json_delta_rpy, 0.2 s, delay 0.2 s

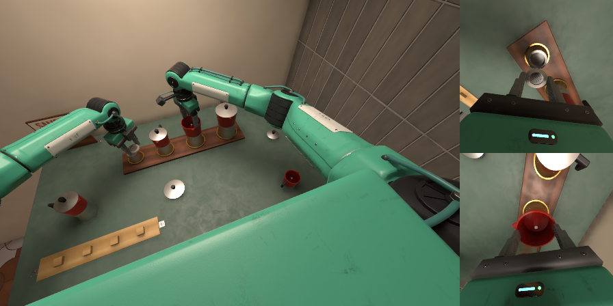R 710 -65 164, 0 0 -100, 91 41 0, 72. L 693 201 112, 1 0 -100, 76 -65 1, 45. Base. Camera 122 -25 718, 53 -21 -82, -36 -93 0

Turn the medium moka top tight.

{"left": {"position": {"x": 3.9, "y": 5.0, "z": -6.3}, "grip": 0.33}}
